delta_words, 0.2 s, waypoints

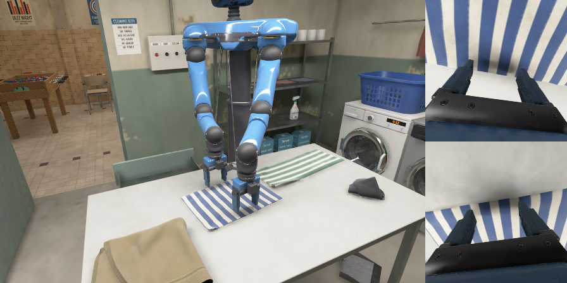R -5 602 963, 0 100 0, 85 0 53, 79. L 108 603 782, 0 100 0, 85 0 53, 80. Base. Camera 1476, -1 39 92, 100 3 0

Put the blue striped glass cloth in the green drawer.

R right 5 down 10 away 1 tipaway 0 L down 11 away 1 tipaway 0 B500500500
